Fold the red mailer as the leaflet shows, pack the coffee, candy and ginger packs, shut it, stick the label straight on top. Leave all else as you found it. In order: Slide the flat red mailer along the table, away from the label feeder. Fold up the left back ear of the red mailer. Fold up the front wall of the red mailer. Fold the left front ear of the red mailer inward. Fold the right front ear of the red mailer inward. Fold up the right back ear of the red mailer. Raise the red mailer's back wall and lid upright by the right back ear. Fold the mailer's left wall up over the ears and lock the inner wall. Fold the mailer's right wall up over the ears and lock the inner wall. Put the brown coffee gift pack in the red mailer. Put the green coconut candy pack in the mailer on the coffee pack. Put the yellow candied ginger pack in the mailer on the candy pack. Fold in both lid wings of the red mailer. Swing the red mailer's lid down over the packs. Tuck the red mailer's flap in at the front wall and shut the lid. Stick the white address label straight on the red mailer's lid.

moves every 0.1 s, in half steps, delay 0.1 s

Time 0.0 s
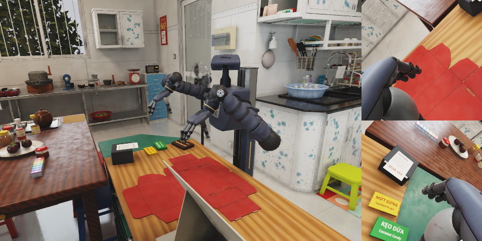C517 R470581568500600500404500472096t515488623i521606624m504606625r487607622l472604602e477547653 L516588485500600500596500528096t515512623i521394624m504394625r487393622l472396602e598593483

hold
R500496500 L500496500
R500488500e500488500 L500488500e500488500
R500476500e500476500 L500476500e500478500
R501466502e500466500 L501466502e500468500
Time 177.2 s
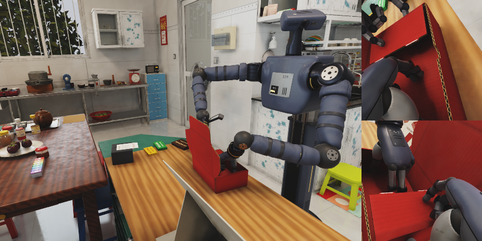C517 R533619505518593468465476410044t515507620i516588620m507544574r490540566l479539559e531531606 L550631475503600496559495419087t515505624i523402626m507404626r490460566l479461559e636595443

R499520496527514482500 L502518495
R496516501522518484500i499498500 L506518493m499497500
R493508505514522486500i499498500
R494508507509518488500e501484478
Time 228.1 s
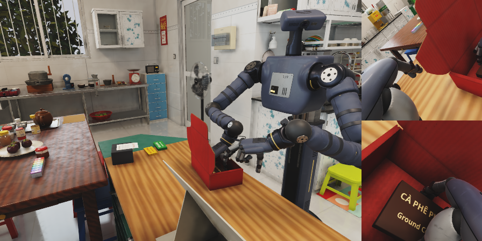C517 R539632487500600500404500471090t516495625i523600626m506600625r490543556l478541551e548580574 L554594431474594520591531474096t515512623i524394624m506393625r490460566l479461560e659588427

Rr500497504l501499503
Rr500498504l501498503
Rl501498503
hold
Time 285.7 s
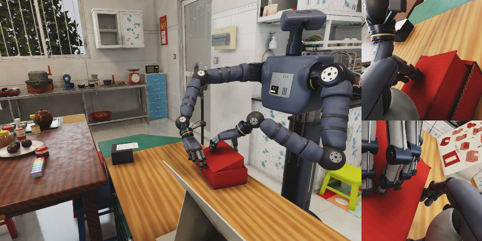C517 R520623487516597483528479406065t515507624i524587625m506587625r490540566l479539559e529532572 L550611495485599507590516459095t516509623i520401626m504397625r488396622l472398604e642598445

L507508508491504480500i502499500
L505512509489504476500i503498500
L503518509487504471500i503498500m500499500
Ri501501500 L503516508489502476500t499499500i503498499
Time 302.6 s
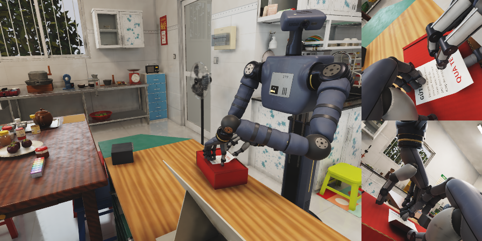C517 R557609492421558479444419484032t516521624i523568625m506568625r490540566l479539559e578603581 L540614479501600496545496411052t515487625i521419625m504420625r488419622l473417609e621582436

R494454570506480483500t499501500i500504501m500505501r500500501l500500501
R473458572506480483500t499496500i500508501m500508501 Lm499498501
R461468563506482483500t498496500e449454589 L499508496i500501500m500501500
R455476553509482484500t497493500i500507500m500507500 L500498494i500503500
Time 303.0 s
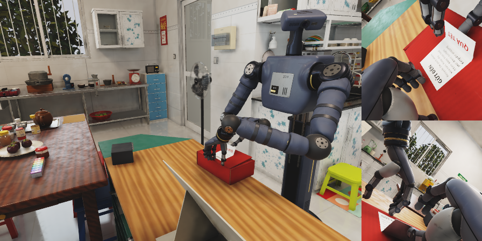C517 R557602504432567471439426473032t518523624i523569625m506570625r490540566l479539559e573599598 L540613479501600497545496411054t515487625i521417625m504418626r488419622l473417609e621582436

R449480548509482484500t495495500i500503500m500503500 L507488495m500502499
R447484547509482484500t496492500i500506500m500506500 L527484505
R447486547508482486500t496494500i500503500m500503500 L547490513
R448492544508484486500t497491499i500506500m500506500 L539504509
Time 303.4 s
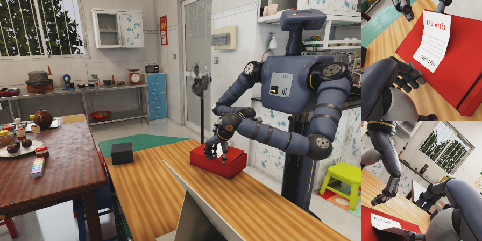C517 R547598514445577468434436460045t516516624i523576625m506576625r490540566l479539559e562586616 L543612479502600496545495411052t515487625i521420625m504419625r488419622l473417609e622582435

R449496542510484486500t500497500e473412572 L516514503
R447500541510486488500t502497500i500506500m500506500e479410565 L503518501
R445502541509486490500e490414561 L500516500
R445502541509486490500t501497500i500506500m500506500e499420556 L502512499
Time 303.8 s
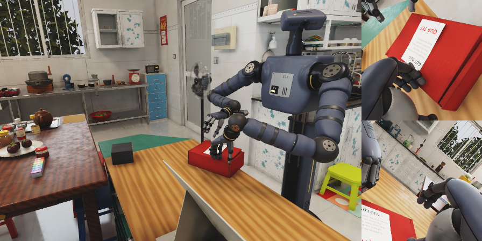C517 R536597523456584467434446448058t514509624i523582625m506582625r490540566l479539559e557568632 L548613480502600496545495411052t515487625i521421625m504420625r488419622l473417609e627584434

R444502540509486488500i500504500m500504500e502424546 L504510499i500498501
R442502538509486488500t500495500i500505500m500505500 L504500499
R440504539509486488500 L508488499i501497501
R442504538509486490500t500494500i500505500m500505500 L521486505
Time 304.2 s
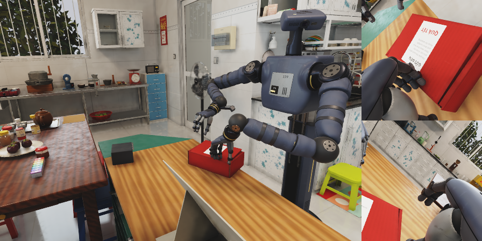C517 R525598532467589469436455438067t515506624i523588626m507588625r490540566l479539559e557551642 L548613480502600496546496411052t515487625i520421625m504420625r488419622l473417609e627584434

R447502536509488490500m500504500 L533490509i500499500
R470500524506492493500 L542498510i500501500
R490500508 L539500509
R500502500500500500500 L525508506
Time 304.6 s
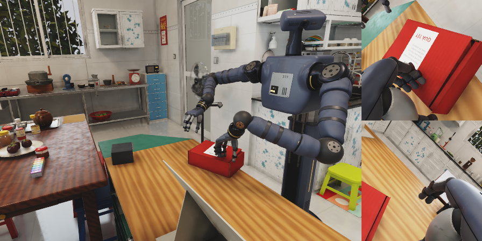C517 R514598539475593472439463430077t515501624i523593626m507593625r490540566l479539559e558543646 L554611482502600495545495411053t515487625i521419626m504420625r488419622l473417609e631585432

L510514503
R500500500 L503518501
L503522501
Li500499500
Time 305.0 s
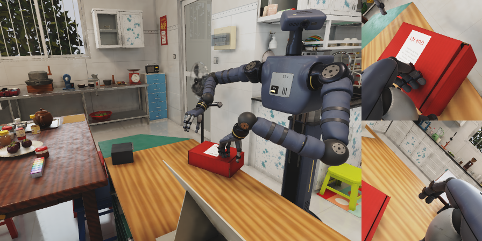C517 R514599539475593472439463430078t515500624i523593626m507593625r490540566l479539559e558543646 L558613483502600496545495411052t515487625i521420626m504420625r488419622l473417609e634586432

L501510497
hold
Li500498500
hold
hold
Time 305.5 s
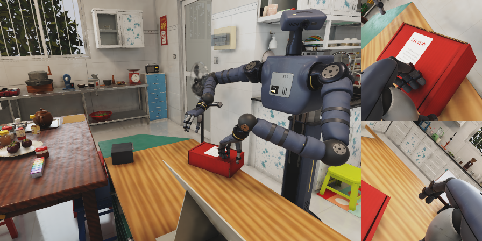C517 R514599539475593472439463430078t515500624i523593626m507593625r490540566l479539559e558543646 L558614483501600496545496411052t515487625i521420625m504420625r488419622l473417609e635586432

L496512495m501500501
L489514493
L476514486
L463514480i499497500m499498502
L454514474
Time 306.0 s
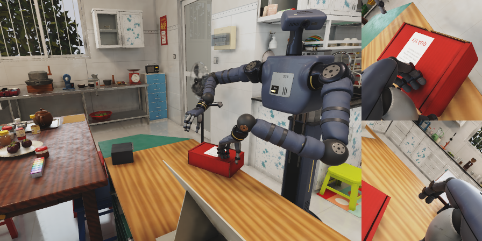C517 R515598539475593472439462430078t515500624i523593626m507593625r490540566l479539559e558543646 L556614482501600497545497411051t515487625i522420625m505421625r488419622l473417609e633586432

L451514471
L453514470m498496502
L456514472i499500500
L461514476i498501501m500500499
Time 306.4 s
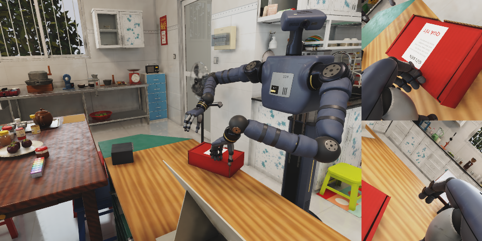C517 R515598539475593472439462430078t515500624i523593626m507593625r490540566l479539559e558543646 L547614478501600497545497411054t515487625i522417625m504419626r488419622l473417609e627583434

L472514481i498501501
L484514491i498501501
L493500498i500501500
hold
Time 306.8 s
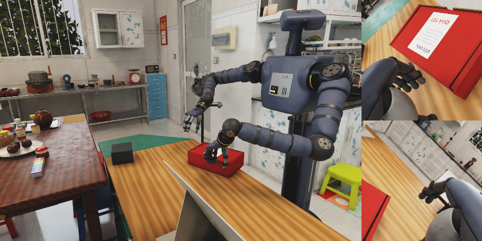C517 R514599539475593472439463430078t515500624i523593626m507593625r490540566l479539559e558543646 L541616474502600496545495411053t515487625i520419626m504419625r488419622l473417609e623582435

L502498499
hold
hold
hold
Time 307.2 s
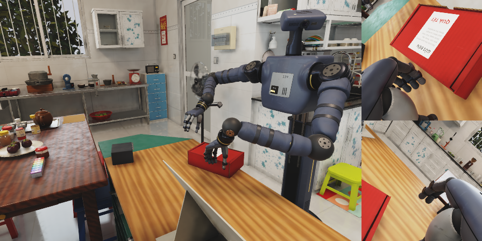C517 R514599539475593472439463430078t515500624i523593626m507593625r490540566l479539559e558543646 L541616474502600495545495411053t515487625i521419626m504419625r488419622l473417609e623582435

L499500498
hold
hold
hold
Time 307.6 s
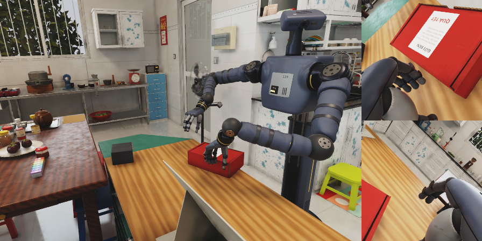C517 R514599539475593472439463430078t515500624i523593626m507593625r490540566l479539559e558543646 L541616474502600495545495411053t515487625i521419626m504419625r488419622l473417609e622582435

L504478505500492500500
L508456516498482501500
L515464546498472501500
L519484576500466500500
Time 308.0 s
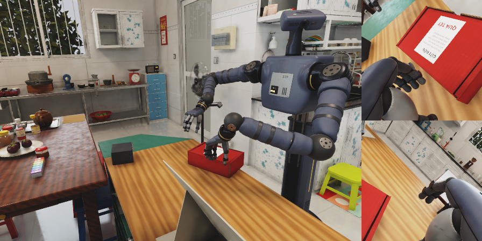C517 R514599539475593472439463430078t515500624i523593626m507593625r490540566l479539559e558543646 L542610476502600495553494416053t515487625i521419626m504419625r488419622l473417609e623581434

L522496590502462499500e506536538
L522500590500462500500e504538545
L526508588500462500500
L528514581500464500500
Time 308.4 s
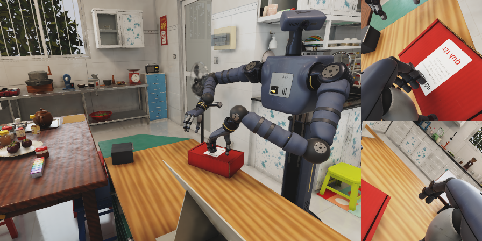C517 R514599539475593472439463430078t515500624i523593626m507593625r490540566l479539559e558543646 L546609495503600496574495433053t515487625i521419626m504419625r488419622l473417609e624588441

L519518551500476500500
L507518519
L501518502
L502518499
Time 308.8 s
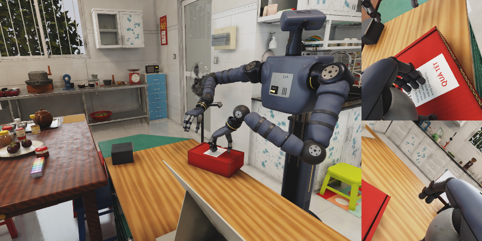C517 R514599539475593472439463430078t515500624i523593626m507593625r490540566l479539559e558543646 L550613504504600496583495445053t515487625i521419626m504419625r488419622l473417609e626593448

L502512499
L503506501
L503494501i501500500
L506484504
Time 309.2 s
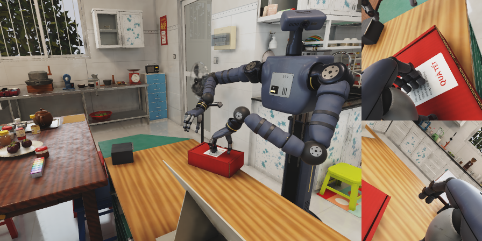C517 R514599539475593472439463430078t515500624i523593626m507593625r490540566l479539559e558543646 L550614505503600497583495445052t515487625i520419626m504420625r488419622l473417609e627594448

L512482515
L523490528
L529498532
L526500531
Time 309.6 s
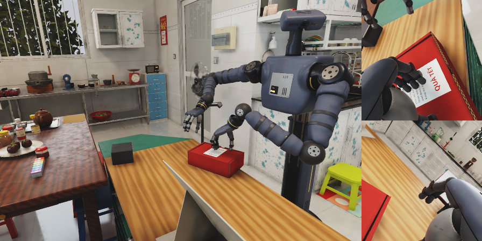C517 R514599539475593472439463430078t515500624i523593626m507593625r490540566l479539559e558543646 L553611509504600496583495445052t515487625i521420626m504419625r488419622l473417609e626594449

L516508520
L505514509
L503520501
L503518501
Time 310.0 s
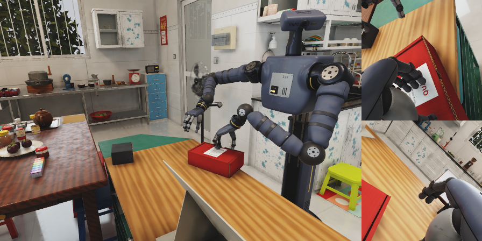C517 R514599539475593472439463430078t515500624i523593626m507593625r490540566l479539559e558543646 L556613512504600496583495444052t515487625i521420626m504419625r488419622l473417609e628596451

hold
L502508499
hold
hold
L503498501i500499500
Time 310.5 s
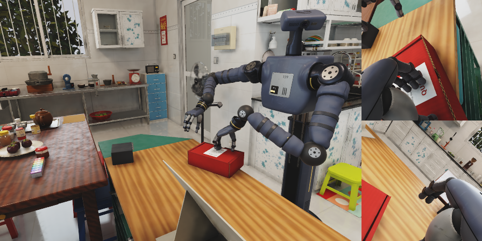C517 R514599539475593472439463430078t515500624i523593626m507593625r490540566l479539559e558543646 L556614512503600497583496445052t515487625i521420625m504420625r488419622l473417609e629596451

L503488501
L501478502
L507474502
L540476511498500501500i500501500
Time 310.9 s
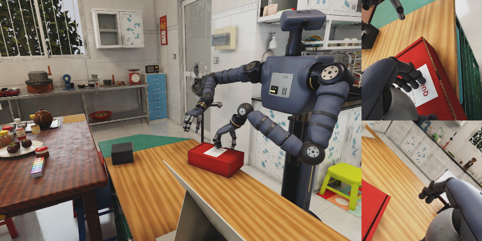C517 R514599539475593472439463430078t515500624i523593626m507593625r490540566l479539559e558543646 L556611513504600497583495444053t515487625i521419625m504419625r488419622l473417609e627596451

L576480521494500502500
L593490528492500503500
L593498528493500505500
L591512528493498505500
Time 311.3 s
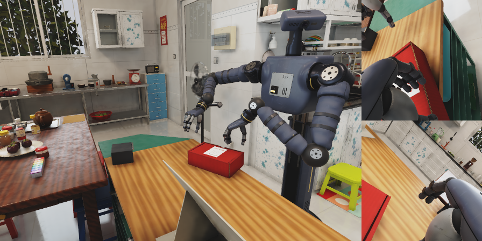C517 R514599539475593472439463430078t515500624i523593626m507593625r490540566l479539559e558543646 L572608517502600493583494445052t515487625i521420625m504419625r488419622l473417609e632598452

L585522529492498503500
L554518519494498502500
hold
hold
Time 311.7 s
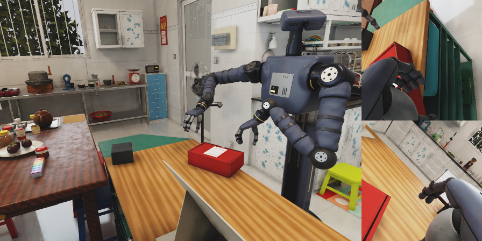C517 R514599539475593472439463430078t515500624i523593626m507593625r490540566l479539559e558543646 L586611522499599488584495446052t515487625i521420625m504419625r488419622l473417609e641602454

L497500499
L502504499
L506530498
L507558495
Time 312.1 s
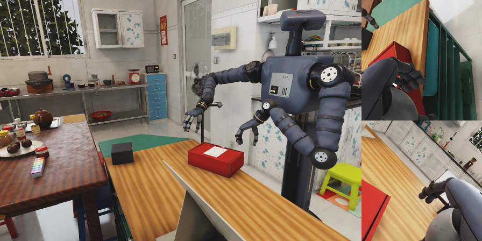C517 R514599539475593472439463430078t515500624i523593626m507593625r490540566l479539559e558543646 L586612522499599489584494446052t515487625i521420625m504419625r488419622l473417609e641602454

L502568493
L494560489
L484536487
L477512485
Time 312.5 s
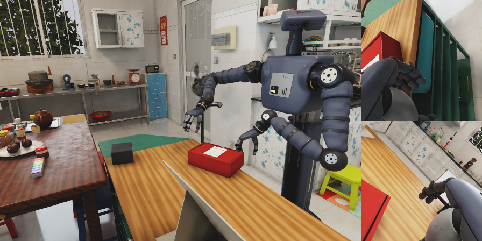C517 R514599539475593472439463430078t515500624i523593626m507593625r490540566l479539559e558543646 L586626520500599488584494446052t515487625i521420625m504419625r488419622l473417609e649602450

L474502482
L473500480
L473500480
L472500481
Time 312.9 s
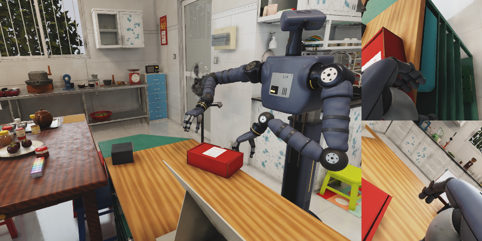C517 R514599539475593472439463430078t515500624i523593626m507593625r490540566l479539559e558543646 L581626516499599488584494446052t515487625i521420625m504419625r488419622l474418609e648601448

L472500482l498499500
L472500482
L472500481
L472500482
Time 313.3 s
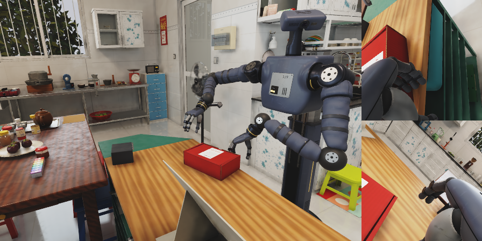C517 R514599539475593472439463430078t515500624i523593626m507593625r490540566l479539559e558543646 L575626512499599488584494446052t515487625i521420625m504419625r488419622l473418609e645599446

L472500482l498499499
L474500482
L483502489
Ll498498500
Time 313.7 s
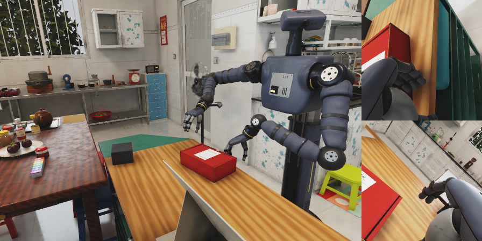C517 R514599539475593472439463430078t515500624i523593626m507593625r490540566l479539559e558543646 L569626509499599488584494446052t515487625i521420625m504419625r488419622l472418609e642598444

L500500500l499499500
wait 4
L501498502
Ll500500501
hold
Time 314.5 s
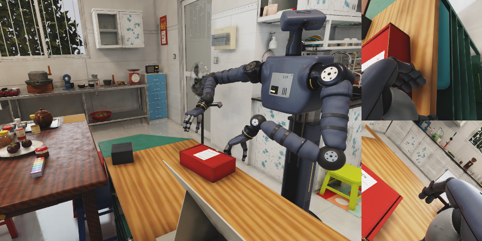C517 R514599539475593472439463430078t515500624i523593626m507593625r490540566l479539559e558543646 L569626509499599488584494446052t515487625i521420625m504419625r488419622l472417609e642597444

Ll501501500
hold
L513494500502494499500
L535480502504484499500
L544458497504480494500
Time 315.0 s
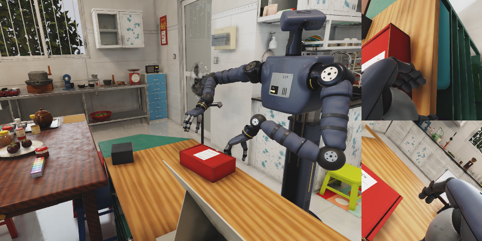C517 R514599539475593472439463430078t515500624i523593626m507593625r490540566l479539559e558543646 L570626509500599489585494448052t515487625i521420625m504419625r488419622l472417609e643598444

L532430484504478488500
L519420472503480486500t500501500i500498500m500499500r500499500l500498500
L510428464504482488500
L504442458504484492500t500504500i500495500m500496500r500496500
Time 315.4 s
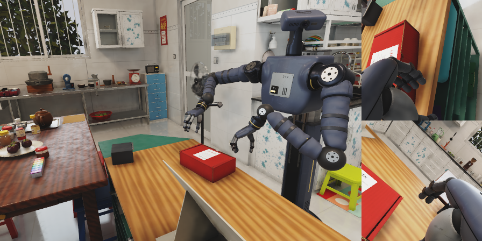C517 R514599539475593472439463430078t515500624i523593626m507593625r490540566l479539559e558543646 L577613506508599493592490461052t515487625i521420625m504419625r488418622l473417609e642598445

L496454453503486497500l500499501
L492466448502486499500t500506500i500495500m500495500r500495500l501498501
L488474445501486502500m500496500
L491482440501490502500t500506500i500495500m500495500r500495500l501497499
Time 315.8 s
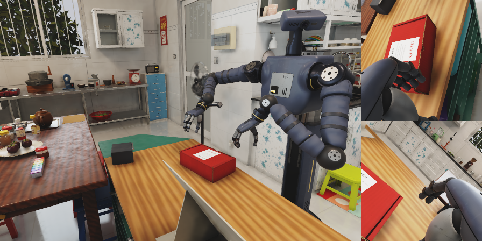C517 R514599539475593472439463430078t515500624i523593626m507593625r490540566l479539559e558543646 L577603496511599497595488472061t515491625i521415625m504415625r488414622l473414610e640595441

L494490438501492504500t500504500m500496500l499495498
L499494434502492506500t500505500i500495500m500495500r500494500l499492497
L502496431501494508500m500496500l499494498
L506498428501496508500t500505500i500495500m500495500r500495500l500495498
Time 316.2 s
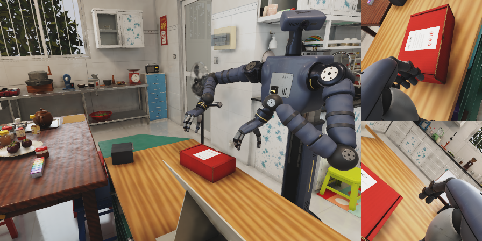C517 R514599539475593472439463430078t515500624i523593626m507593625r490540566l479539559e558543646 L576600483508600499597491478072t515497625i521410625m504410625r488409622l473409608e647592434

L506498423500496506500m500496500l500497499
L506498423500494506500t500506500i500494500m500495500r500495500l500496498
L504498424503494508500m500496500
L504498441502496506500
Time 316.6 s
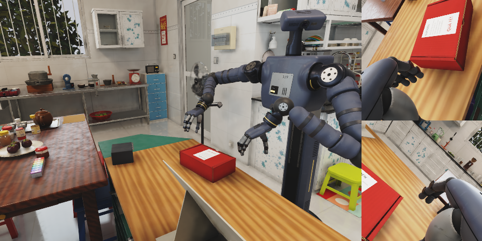C517 R514599539475593472439463430078t515500624i523593626m507593625r490540566l479539559e558543646 L577599467503600499598497482083t515502625i521404626m504404625r488404622l473403606e660586425

L502498471
hold
hold
hold
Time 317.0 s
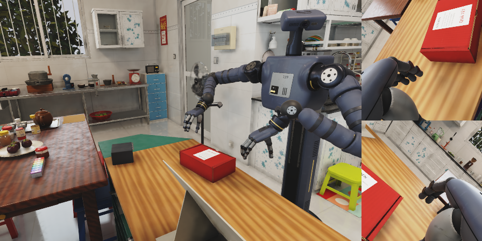C517 R514599539475593472439463430078t515500624i523593626m507593625r490540566l479539559e558543646 L577599459501600500599500483089t515505625i521401625m504402625r488401622l473401605e667583422

hold
hold
hold
hold
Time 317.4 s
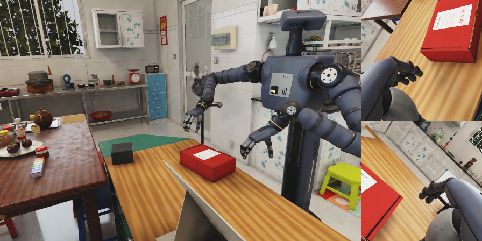C517 R514599539475593472439463430078t515500624i523593626m507593625r490540566l479539559e558543646 L577599459501600500599499484089t515505625i521401625m504402625r488401622l473401605e667583422

hold
hold
hold
hold
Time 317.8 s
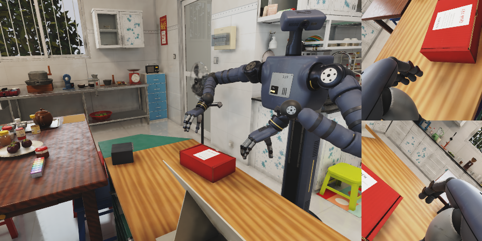C517 R514599539475593472439463430078t515500624i523593626m507593625r490540566l479539559e558543646 L577599459501600500599499484089t515505625i521401625m504402625r488401622l473401605e667583422

hold
hold
hold
hold
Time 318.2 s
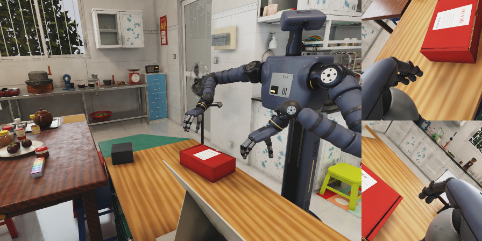C517 R514599539475593472439463430078t515500624i523593626m507593625r490540566l479539559e558543646 L577599459501600500599499484089t515505625i521401625m504402625r488401622l473401605e667583422

done
